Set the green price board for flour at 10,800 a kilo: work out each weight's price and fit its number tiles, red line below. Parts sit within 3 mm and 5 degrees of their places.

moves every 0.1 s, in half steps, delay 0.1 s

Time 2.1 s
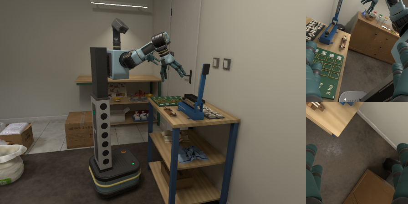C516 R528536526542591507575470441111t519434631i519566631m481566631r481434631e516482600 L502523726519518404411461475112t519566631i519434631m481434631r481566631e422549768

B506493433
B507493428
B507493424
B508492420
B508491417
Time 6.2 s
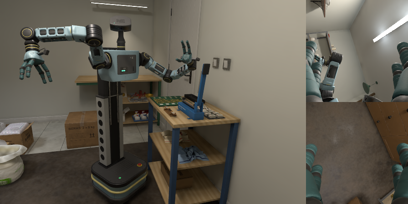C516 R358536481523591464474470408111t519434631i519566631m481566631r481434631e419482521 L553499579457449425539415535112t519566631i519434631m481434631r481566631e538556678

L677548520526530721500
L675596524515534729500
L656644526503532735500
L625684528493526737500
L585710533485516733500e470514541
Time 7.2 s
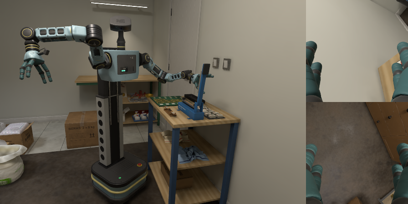C516 R358536482523591464474470408111t519434631i519566631m481566631r481434631e419482521 L599560592553526419446584491112t519566631i519434631m481434631r481566631e526561697

L469566565485462630500e482518497
L474538560488466606500e485518491
L482520551490470582500e488516489
L486510542493478560500e492514490
L492504529495486538500
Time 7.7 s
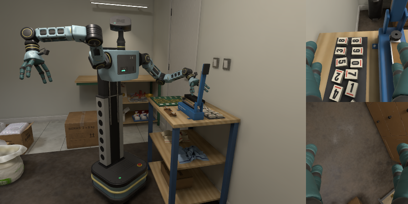C516 R358536481523591464474470408111t519434631i519566631m481566631r481434631e419482521 L592573605535557426407512465112t519566631i519434631m481434631r481566631e522565698

hold
L498500508499496506500
hold
hold
L500498502
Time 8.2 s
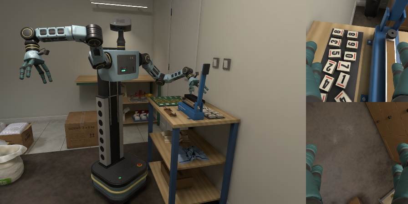C516 R358536481522591464474470408111t519434631i519566631m481566631r481434631e419482521 L591574608531560426408500461112t519566631i519434631m481434631r481566631e521567697

hold
hold
L500498502
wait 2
L506498489t500498500i500502500m500502500r500498500
L516498470t500488500i500512500m500512500r500488500
L529498446t500488500
L538498428t500489500i500511500m500511500r500489500
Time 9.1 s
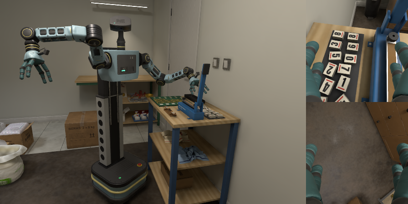C516 R358536482523591464474470408111t519434631i519566631m481566631r481434631e419482521 L593573606531560426408500461110t519563631i519437631m481437631r481563631e523566695

L548500409500502500500t500489500i500511500m500511500r500489500
L555504397t500489500i500511500m500511500r500489500
L555520393t500489500i500511500m500511500r500489500
L552540398t500489500i500511500m500511500r500489500
L543570417t500489500i500511500m500511500r500489500
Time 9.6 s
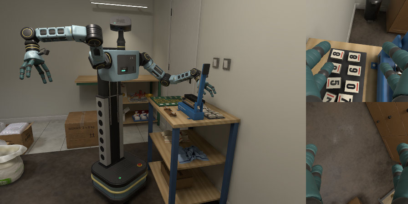C516 R358536481522591464474470408111t519434631i519566631m481566631r481434631e419482521 L603575586530560426408499462074t519544631i519454631m481454631r481546631e532564676

L531594437t500490500i500511500m500511500r500489500
L520606461t500495500i500505500m500505500r500495500
L510604478t500497500i500505500m500505500r500495500
L506588491t500498499i500503499m500503499r500497499
L502566498t500492498i500511498m500511498r500489498
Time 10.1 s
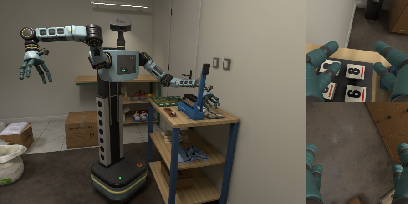C516 R358536481523591464474470408111t519434631i519566631m481566631r481434631e419482521 L610596572530560426407500462050t519532631i519466632m481466632r481534632e533562660

L500540502t500497499i500504499m500504499r500496499
Lt500501500i500501500m500501500r500499500
Lt500504501i500497501m500497501r500503501
hold
hold
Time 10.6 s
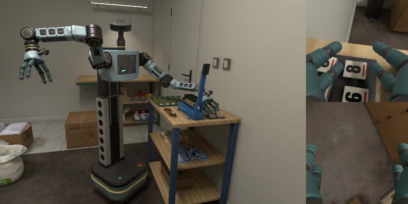C516 R358536481523591464474470408111t519434631i519566631m481566631r481434631e419482521 L611603572531560426408500462044t519530631i519470631m481470631r481530631e531563657

L501506504
L501514504
L501518504
L500516502
L500512502
L498508502
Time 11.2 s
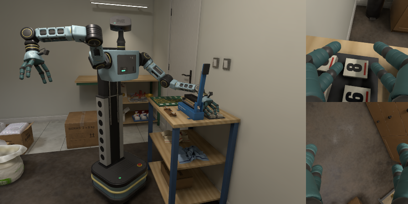C516 R358536481523591464474470408111t519434631i519566631m481566631r481434631e419482521 L611605572531560426408500462046t519531631i519469631m481469631r481531631e531563656

hold
hold
hold
Lt500495500i500505500m500505500r500495500
hold
Lt500498500i500501500m500501500r500499500
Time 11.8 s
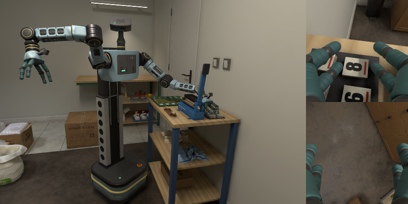C516 R358536481523591464474470408111t519434631i519566631m481566631r481434631e419482521 L611607572531560426408500462045t519531631i519470631m481470631r481530631e531563656

Lt500494499i500510498m500510498r500490498
L500496502t500489497i500518495m500518495r500482495
L500482502t500488497i500520494m500520494r500480494
L499466506t500503501i500495501m500501500r500499500
L497448524m500499500r500500501
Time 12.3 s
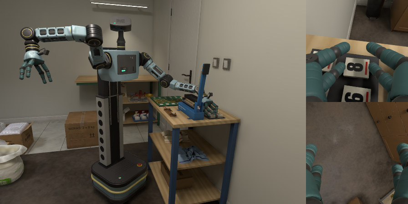C516 R358536481523591464474470408111t519434631i519566631m481566631r481434631e419482521 L611606572531560426408500462017t519518629i519486628m481474631r481526631e531563656

L496438550502500502500r500500501
L494440582m500501500r500499500
L489450608502502502500r500498499
L482464623i500499500m500502500
L477474628501504504500r500498499
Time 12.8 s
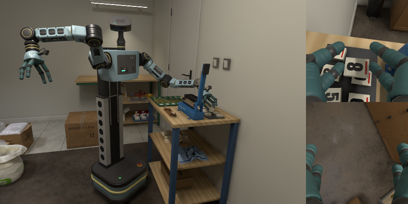C516 R358536481523591464474470408111t519434631i519566631m481566631r481434631e419482521 L610596581531561427408500461035t519526631i519475631m481473631r481527632e531565669

L469482628r500498499
L463486627501504504500m500503500e469496610
L454490623r500497499
L446494622501504504500
L436496618m500503499
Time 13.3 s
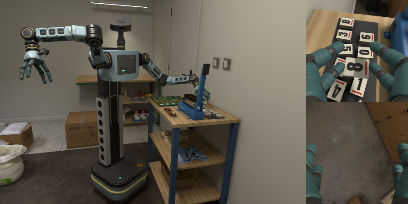C516 R358536481523591464474470408111t519434631i519566631m481566631r481434631e419482521 L604591608528562427407498463036t519526631i519474631m481473631r481527631e524566693

L429498613503504505500m500504499r500497500
L421500605
L412500599503502505500
L403502591501502504500r500496500
L396502584501504504500m500504499
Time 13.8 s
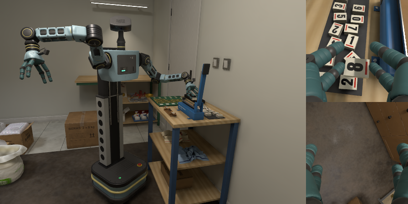C516 R358536482522591464474470408111t519434631i519566631m481566631r481434631e419482521 L590590632526564427407497464036t519526631i519474631m481473631r481527631e508565712

L392504575501504504500
L387506568r500496499
L383508559503502505500
L378512554m500504499r500495499
L375516545503502505500
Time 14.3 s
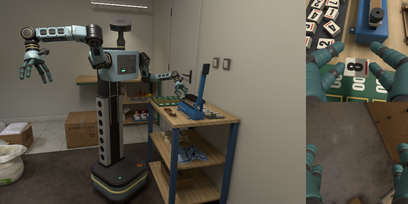C516 R358536482522591464474470408111t519434631i519566631m481566631r481434631e419482521 L564591650523565428406495466036t519526631i519474631m481474631r481527631e482565720

L376520539r500495499e361484479
L384526529502504502500e369498452
L400532523e383510431
L426538514e414518426
L451540509499502504500m500505499e445520436
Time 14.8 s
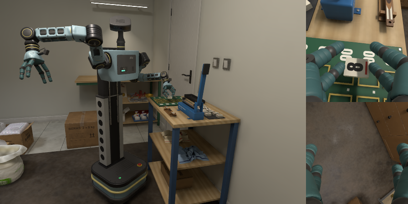C516 R358536482523591464474470408111t519434631i519566631m481566631r481434631e419482521 L539595658521567429406495467036t519526631i519474631m481474631r481527631e453564714

L477530504r500494498e473516458
L489516502e492508480
hold
hold
hold
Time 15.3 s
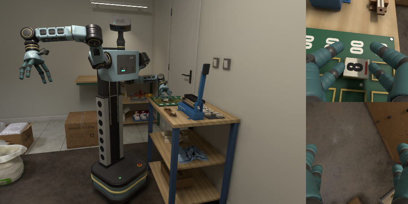C516 R358536481523591464474470408111t519434631i519566631m481566631r481434631e419482521 L533601659520567428406493467036t519526631i519474631m481474631r481526631e446566705

L502508500502498500500
L502514500504494501500r500494499
L502518500
L500514500
L502510498m500506499
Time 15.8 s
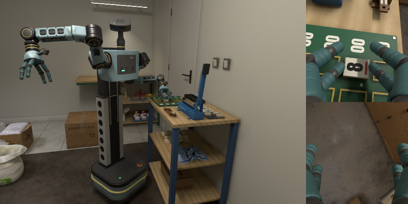C516 R358536481523591464474470408111t519434631i519566631m481566631r481434631e419482521 L533602659521568430406493465036t519526631i519474631m481474631r481526631e445567705

L504506499
L504504501497500495500
L499506504492500488500
L495506505491500486500
L493506507491500486500
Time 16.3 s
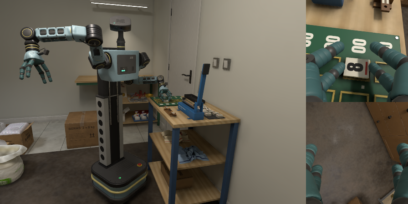C516 R358536482523591464474470408111t519434631i519566631m481566631r481434631e419482521 L533604658524566428406496465036t519526631i519474631m481474631r481526631e445567703

L495504505494500489500
Lr500493499
L502502502498500498500
Lm500506499
hold
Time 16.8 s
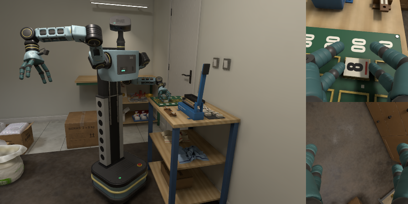C516 R358536481523591464474470408111t519434631i519566631m481566631r481434631e419482521 L532605659528562426406500465036t519526631i519474631m481474631r481526631e441566701

Lt500505500i500495500m500501499r500498500
Lm500500499r500499500
Lm500499499r500500499
Lm500499500r500501500
Lm500498500r500501500
Lr500502500
Lm500497500r500502500
L500496500r500503500
L500492500
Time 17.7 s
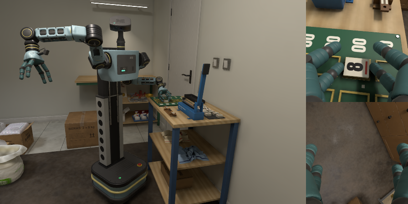C516 R358536481523591464474470408111t519434631i519566631m481566631r481434631e419482521 L532605659527562426406500465045t519531631i519469631m481471631r481529631e441566701

L502480500
L510468500
L537462497502504500500
L567466493502506500500
L599476484504510503500
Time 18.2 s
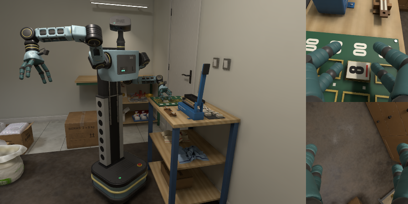C516 R358536481523591464474470408111t519434631i519566631m481566631r481434631e419482521 L534600658527562426406500466045t519531631i519469631m481469631r481531631e443567703

L616484478504510503500
L626490471506512501500
L627494465506512501500
L624498459506512499500
L623498455506512499500
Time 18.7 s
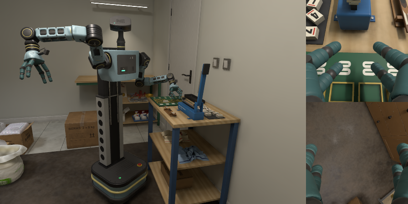C516 R358536482523591464474470408111t519434631i519566631m481566631r481434631e419482521 L558597653519565426403499474045t519531631i519469631m481469631r481531631e474574710

L620500450506512499500
L617500445508512500500
L614500439508512500500
L611500434506510499500
L605504429506510499500
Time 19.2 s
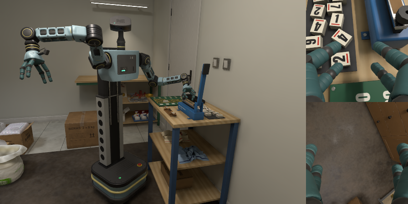C516 R358536482523591464474470408111t519434631i519566631m481566631r481434631e419482521 L584597641511568428401499484045t519531631i519469631m481469631r481531631e506571705

L600508426506512499500
L592514426506510499500
L578520432504510499500
L555526447505506497500
L534530464
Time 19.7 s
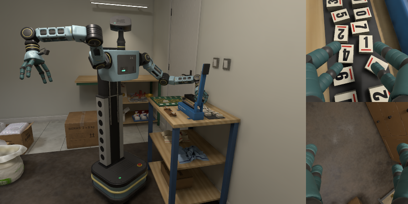C516 R358536481522591464474470408111t519434631i519566631m481566631r481434631e419482521 L606599626504571430400499493045t519531631i519469631m481469631r481531631e530563687

L514524480502502498500
hold
hold
hold
hold
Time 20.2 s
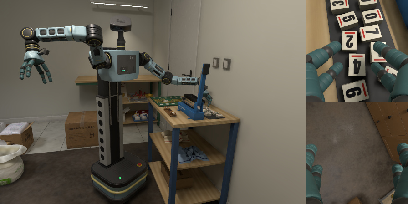C516 R358536482522591464474470408111t519434631i519566631m481566631r481434631e419482521 L610603621503572431400500495045t519531631i519469631m481469631r481531631e534560679

hold
Lt500495500i500505500m500504500r500495500
L500502500
L500506502
L498510502t500495499i500508499m500508499r500492499
L498512502t500499500i500501500m500502500r500499500
L498514502
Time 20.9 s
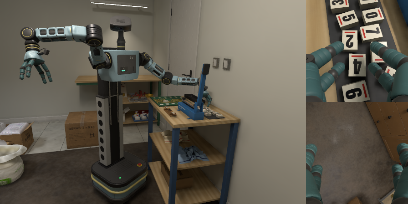C516 R358536482522591464474470408111t519434631i519566631m481566631r481434631e419482521 L610604621503572431400500495035t519526631i519474631m481473631r481526631e534560679

L500512502m500498501
L500508502t500501500
hold
hold
L498500502
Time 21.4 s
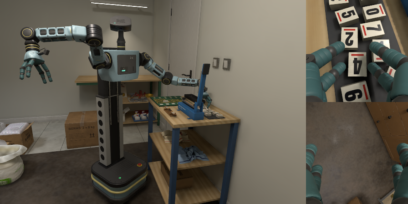C516 R358536482522591464474470408111t519434631i519566631m481566631r481434631e419482521 L610607621503572431400500495035t519525631i519475631m481474631r481525631e534560678

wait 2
Lt500495500i500504500m500505500r500495500
Lt500493499i500510498m500511498r500490498
Lt500496500i500504500m500505500r500496500
Lt500492497i500513496m500513496r500487496
L498496502t500486494i500522491m500524490r500476490
L498484502t500501501i500498501m500501500r500499500
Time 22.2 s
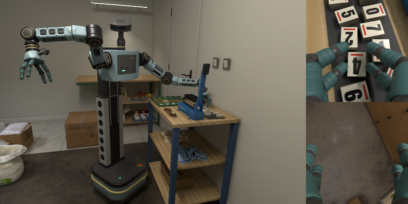C516 R358536482522591464474470408111t519434631i519566631m481566631r481434631e419482521 L610607621503572431400500495022t519520630i519481630m481478631r481521631e534561678

L495468503
L483454513500508498500r500501501
L464448528500516498500
L437456543500530498500r500499500
L416466557500538498500t500501500r500498500
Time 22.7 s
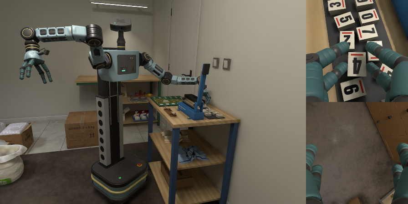C516 R358536481522591464474470408111t519434631i519566631m481566631r481434631e419482521 L608601623502573431400501498023t519520631i519481631m481478631r481522632e533561682

L402480563500546498500m500502500
L396488563500548498500
L393494561502550498500r500497499
L389496558502550498500
L387498556500552498500
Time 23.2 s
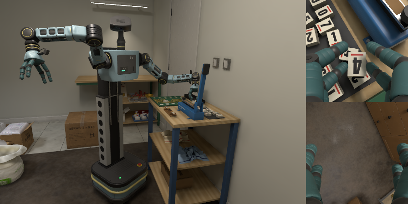C516 R358536482522591464474470408111t519434631i519566631m481566631r481434631e419482521 L590596634485573434403503525025t519521631i519480631m481478632r481522632e525563697

L386498553500552498500m500503499r500497499
L385500549500552498500e458486561
L383500547500552498500e460470570
L382500542500552498500e462462568
L381500538498550498500m500503499r500497499e463460564
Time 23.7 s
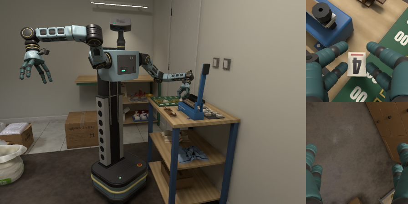C516 R358536482522591464474470408111t519434631i519566631m481566631r481434631e419482521 L563596646463575446421505561025t519521631i519480631m481478631r481522631e515562710

L379500534498550498500m500504499e463462556
L380502530498550498500e464460550
L379504525498550500500e465464542
L382508522498548500500r500496499e463474534
L391512518498544500500
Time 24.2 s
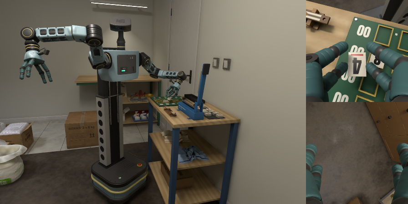C516 R358536482522591464474470408111t519434631i519566631m481566631r481434631e419482521 L540596653449577460446508584025t519521631i519480631m481478631r481522631e506554723

L404516514498538500500
L429522511498530500500m500504499
L452526507500520500500
L475520505m500505499
L489510502500504500500
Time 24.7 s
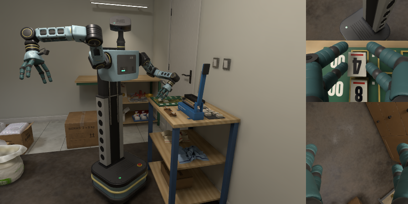C516 R358536482522591464474470408111t519434631i519566631m481566631r481434631e419482521 L518600657440577476473509596025t519521631i519480631m481478631r481522631e500552726

L498502502r500495499
hold
Lm500505498
L500500502500500502500
L502506500498500508500
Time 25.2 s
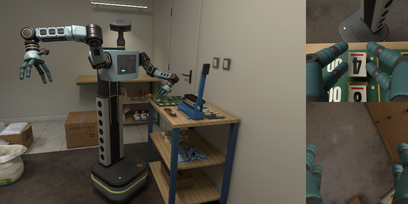C516 R358536482522591464474470408111t519434631i519566631m481566631r481434631e419482521 L517601657440577477475509596025t519521631i519480631m481479631r481522631e499552726

L504510501497500514500
L506514501497500514500
L502512502498500508500
L497508504r500494499
L493504505502500500500m500505499
